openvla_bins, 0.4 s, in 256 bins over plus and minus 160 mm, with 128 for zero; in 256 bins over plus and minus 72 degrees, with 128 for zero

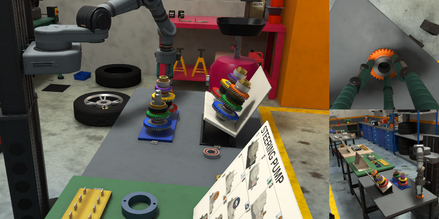R 5 -110 1830, -2 93 37, 27 -35 89, 48. Base. Camera 583, 2 -93 -38

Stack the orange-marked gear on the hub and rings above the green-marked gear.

126 105 69 128 128 128 76 128 128 128
